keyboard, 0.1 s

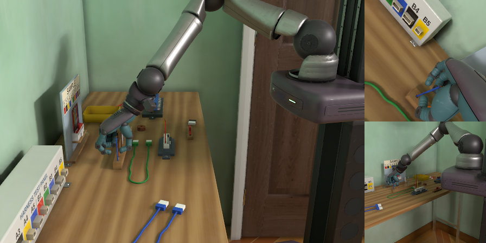R -189 506 1068, 0 100 0, -95 0 -31, 10, tips 17 29 106, 17 65 108, 6 43 74, -10 40 66, -22 39 59. Base. Camera 548, 0 35 94, 100 -1 0

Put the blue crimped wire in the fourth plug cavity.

> x4 index 0 -2 0
